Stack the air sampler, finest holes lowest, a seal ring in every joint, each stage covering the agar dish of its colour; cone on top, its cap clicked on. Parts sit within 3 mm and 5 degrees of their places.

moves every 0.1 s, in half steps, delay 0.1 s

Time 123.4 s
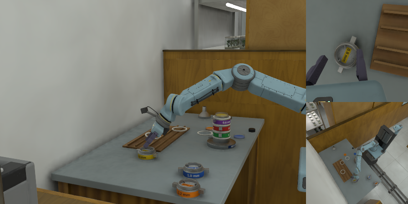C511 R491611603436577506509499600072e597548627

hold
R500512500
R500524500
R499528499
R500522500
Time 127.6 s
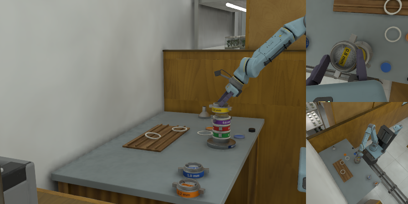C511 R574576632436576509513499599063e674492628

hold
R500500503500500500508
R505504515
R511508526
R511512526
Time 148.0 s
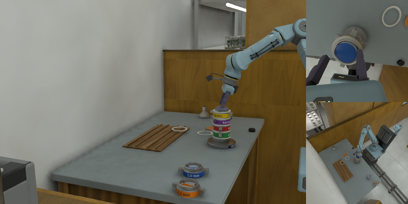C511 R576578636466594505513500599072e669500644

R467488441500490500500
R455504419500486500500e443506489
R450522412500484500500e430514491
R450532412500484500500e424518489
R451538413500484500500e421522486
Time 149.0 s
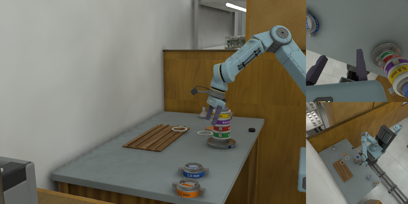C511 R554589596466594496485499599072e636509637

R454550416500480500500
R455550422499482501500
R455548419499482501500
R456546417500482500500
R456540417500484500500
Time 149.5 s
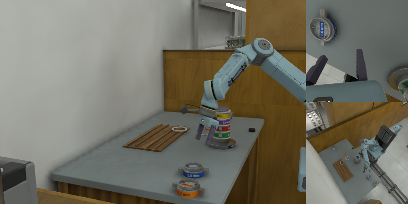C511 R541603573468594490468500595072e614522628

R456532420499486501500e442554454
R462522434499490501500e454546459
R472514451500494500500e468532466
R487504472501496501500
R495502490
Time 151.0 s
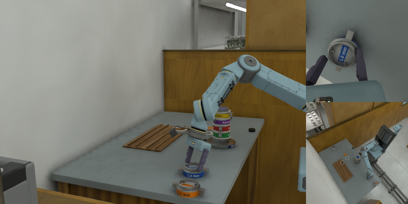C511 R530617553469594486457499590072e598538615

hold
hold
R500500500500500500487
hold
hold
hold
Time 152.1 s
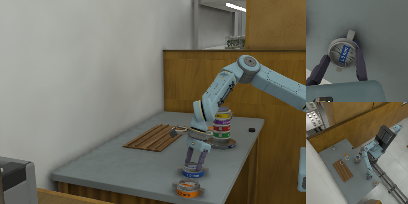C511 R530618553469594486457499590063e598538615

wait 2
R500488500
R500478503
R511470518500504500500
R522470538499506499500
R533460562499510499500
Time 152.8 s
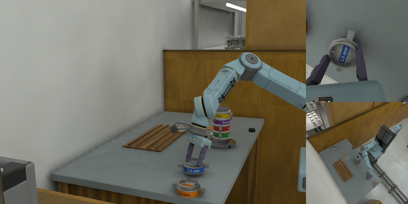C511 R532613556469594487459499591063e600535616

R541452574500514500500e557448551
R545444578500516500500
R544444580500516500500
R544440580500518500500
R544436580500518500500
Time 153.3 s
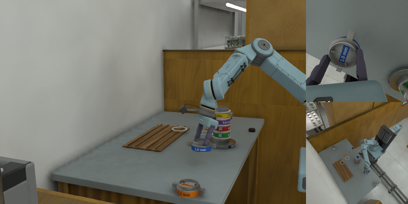C511 R543599576467594491471499596063e615521628

R541436577500518500500
R542436578500520500500e578456527
R542438576501520499500
R542438578501518499500
R542438578500518500500
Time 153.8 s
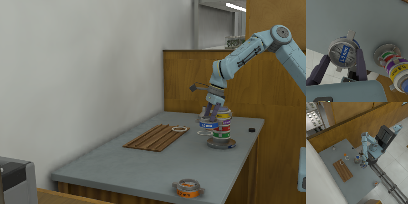C511 R555582598466594497489499599063e637507635

R544440583500518500500
R546446584500518500500
R546454584500518500500e572488524
R547468585500516500500e564502539
R546482587500514500500e561504534
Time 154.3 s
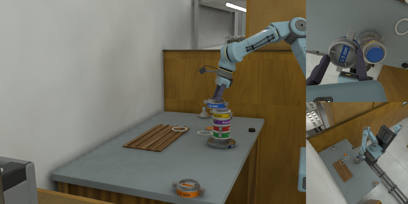C511 R567568620465594503505499600063e659499639

R539502570500512500500
R527518548499508499500
R513516525
R505504510500502500500
hold
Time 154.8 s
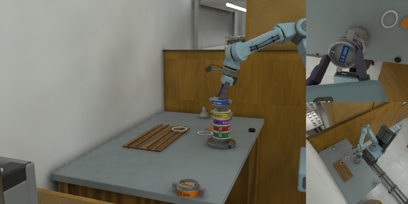C511 R575569634466594505513499599063e670500645

hold
R505504510500500500508
R509510516
R509514516
R505514507
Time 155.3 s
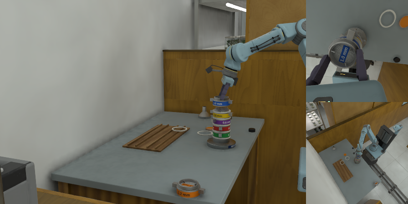C511 R576571636466594505513499599063e671501646

R503516503
R501518501
R500516500
R499514499
R500510500
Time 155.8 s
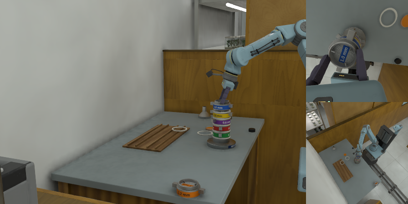C511 R577575637466594505513499599063e670502647

R500506500
hold
R500502500
hold
hold
hold
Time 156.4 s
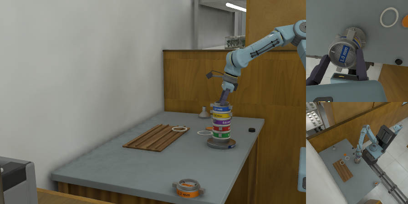C511 R576577637466594505513499599063e670502648

hold
R500500500500500500510
hold
hold
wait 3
R501484501
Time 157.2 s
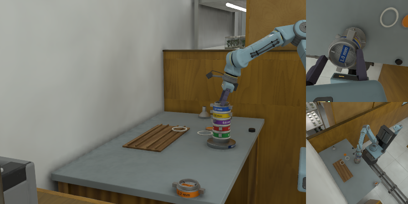C511 R576577637466594505513499599072e670502648

R497468506
R487462515500504500500
R470470524500510500500
R448496540500514503500e458518514
R432522555502520504500e439532526
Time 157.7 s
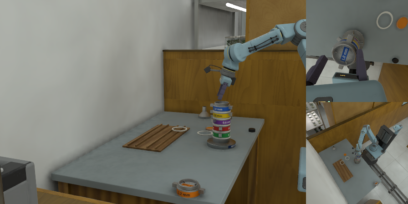C511 R572569641466594507518499598072e667503648

R425546562502524504500
R428556556502526504500
R432564555502526504500
R432570555502528504500
R436570553503528505500
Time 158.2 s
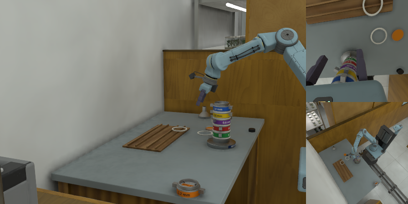C511 R555582655466593515538499593072e650512652

R436572553503528505500e430556512
R436574553503526505500e430562512
R438574552503526505500e430564507
R437570549503524505500e432566504
R440568549503522503500e434572502
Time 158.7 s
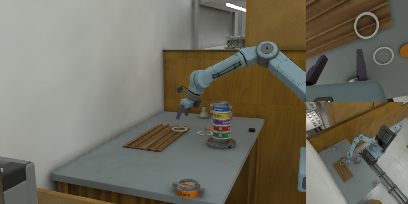C511 R537601670467591525560499580072e631527655

R451556539503516503500
R467540527503510503500
R482522517500506503500
R495510506
R500500500
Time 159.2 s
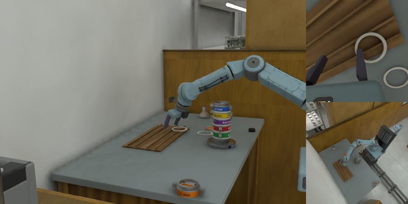C511 R526614679469590531570499571072e619541655

hold
R500502500500500500460
R501510499500500500460
R501520499500500500460
R501524499500500500460
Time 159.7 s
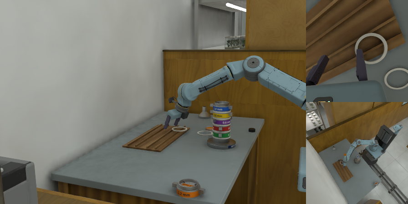C511 R526615679469590531570500571063e619542655

R500520500500500500467
R500514500
R500510500
R500506500
hold
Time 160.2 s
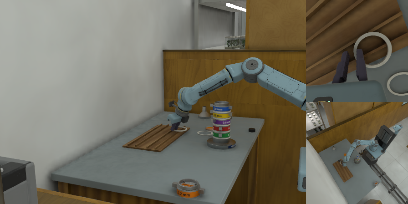C511 R526620678469590531570500571018e618544656

hold
hold
R500500500500500500482
hold
hold
hold
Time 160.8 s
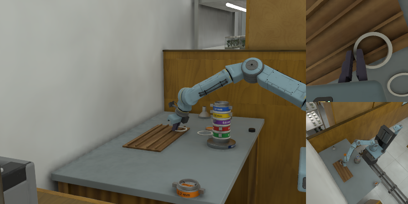C511 R526620679469590531570500571006e618544656

hold
hold
hold
hold
R500488500
R501476499
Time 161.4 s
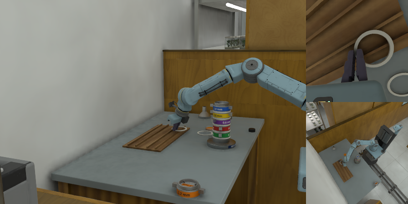C511 R526620678469590531570500571005e618544656

R508462491500498500500
R516452482500496500500
R528436466499496501500
R537426453497494503500
R545424444497492503500
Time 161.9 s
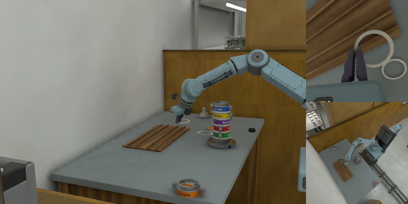C511 R531606673467590530568501573005e623534654

R546428442496492502500e557432484
R548428438496492502500e558436480
R550428438496492502500e561436474
R552428436495492503500e562436470
R552430436495492503500e562440467
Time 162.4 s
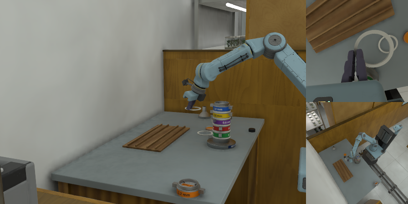C511 R545585655462589523562506579005e642511646

R553436435496492502500e560446466
R554438430497492503500
R556442429497492503500
R557450428496492502500
R561468426496492502500
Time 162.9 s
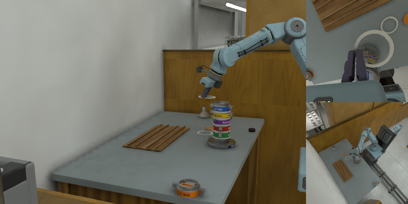C511 R559570638458589519556509582005e656499637

R560486427496494502500
R549506439496496502500
R532520459497496500500e520488480
R515516481
hold
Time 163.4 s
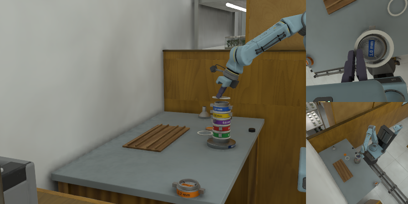C511 R571569623456589514552512585005e668491624

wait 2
R500500500
hold
R500508500
R500516500499500501500
R500516500
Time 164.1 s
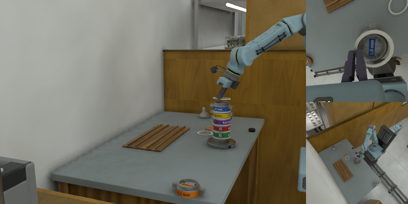C511 R572570622456589514552512585005e668491625

R500514497
R500512497
R499508499
hold
hold
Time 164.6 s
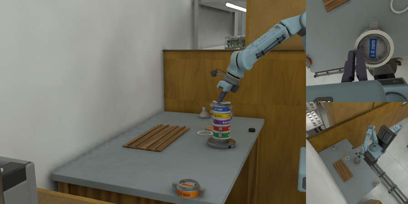C511 R571574622456589513551513585005e666491625

hold
R500500500501500501510
hold
R500500500500500500500
hold
R501500501
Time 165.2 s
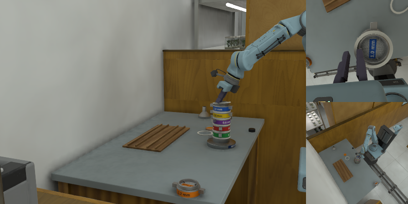C511 R571574622455588514551513585016e666491625

R503500503
hold
R500500503
hold
hold
hold
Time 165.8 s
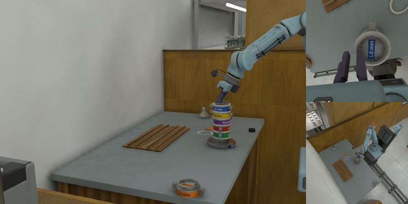C511 R572574623455588514551513585016e667491625

R500488500500500500540
R500476503500500500540
R504474520501502499540
R505482542500504497537
R506488568500506497500
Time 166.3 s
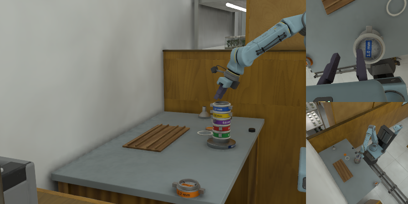C511 R572570626456589515552512584047e669491625

R509494589501510496500
R510504597501512496500
R510512600501512496500
R511520599501512496500e500526551
R511526596503512494500
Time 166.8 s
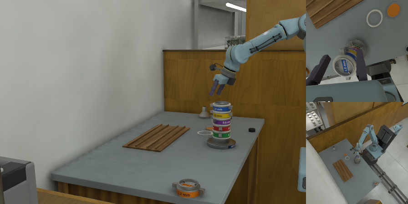C511 R575570650461590519561510579064e671495634

R511538593501512493500
R510546587501512493500
R510556587501514496500
R509560580501514496500
R508568572501514493500e479540548
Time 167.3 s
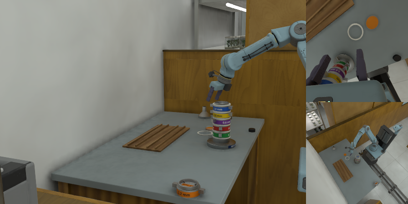C511 R578582675469592524570505571064e668503648

R508574566500512494500
R508578560501512496500
R506578556501512496500
R506582554501510496500
R507580549501510496500
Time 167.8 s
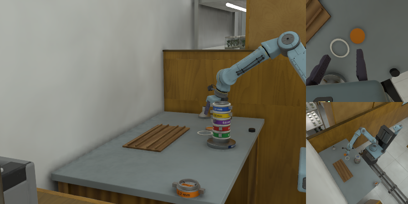C511 R580603692477593527578501562064e661514660

R505566537500508497500
R503548527e490534526
R502522515500502500500e497520516
R500508506
hold
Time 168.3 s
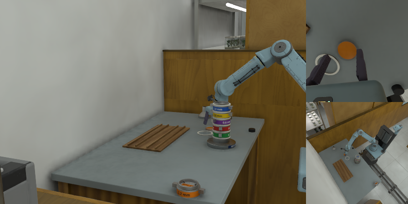C511 R581617700480594528581500558064e657524667

hold
R501512499
R501522499
R500526500
R500522500
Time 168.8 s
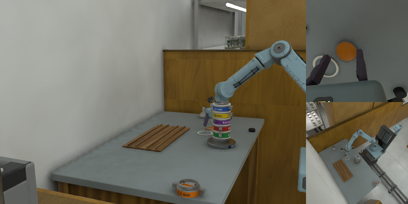C511 R581620700480594528581500558064e656525668

R500516500
R500512500
hold
hold
hold
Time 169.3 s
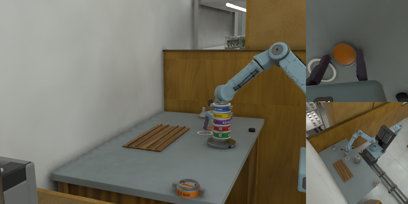C511 R581623700480594528581500558064e654527668

R500500500500500500489
hold
hold
hold
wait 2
R500490500
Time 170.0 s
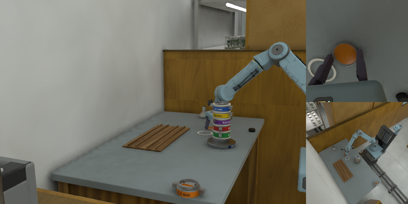C511 R581623700480594528581500558055e654527668

R500476500
R500460494501498499500
R499448486500496500500
R499428475500492500500e529464480
R500414465500488500500
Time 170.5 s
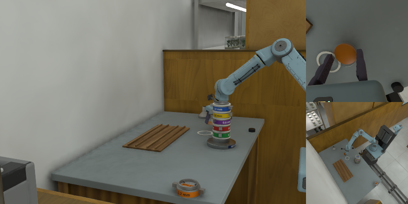C511 R581611697479594528579500561055e658520665

R498408455500488500500
R499410448500486500500
R498414442499486499500
R498420436499486499500
R498426428500484500500e525462458
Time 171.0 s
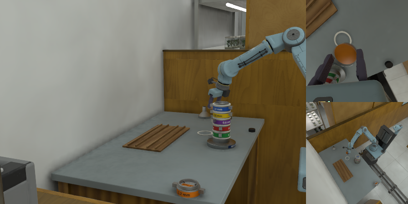C511 R580587683476594525571499571055e666507653

R499430421500484500500
R498438418500486500500
R497446411500486500500
R498458407499486499500
R496472402499486499500
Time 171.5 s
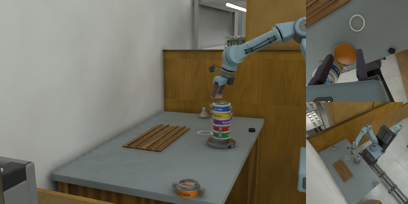C511 R580572662473594522561499579055e670499642

R496484400500488500500e504478460
R498492404500490500500e503490481
R499500421497492500500e501496490
R498504445497494500500e497496489
R500504473500496500500
